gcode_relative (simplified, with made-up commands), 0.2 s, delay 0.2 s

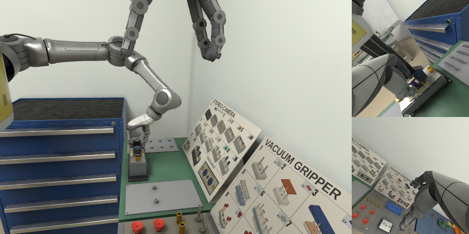R 570 -336 498, 0 0 -100, 100 0 0, 104, tips 9 -10 133, 25 112 135, 7 113 135, -11 113 131. L 527 159 101, -3 0 -100, 98 -17 -3, 14, tips 15 -29 134, 16 -73 135, 7 -46 76, -11 -43 69. Base. Camera 516 -672 509, 19 93 -32, 98 -18 4

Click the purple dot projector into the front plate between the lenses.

T2 G91 G1 X-12.3 Y0.1 Z32.4
T2 M100 (middle) 0.1 0.1 1.5
